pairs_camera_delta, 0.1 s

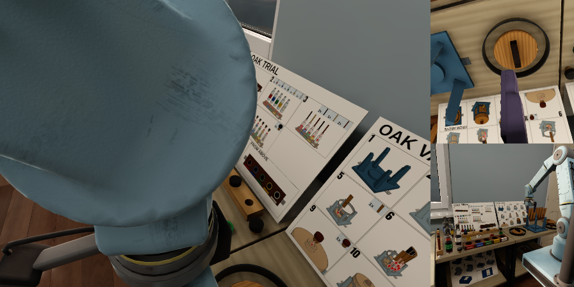R -34 136 215, -1 80 60, -40 -55 73, 72. Base. Camera 477, 1 -80 -60

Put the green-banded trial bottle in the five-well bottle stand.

noop
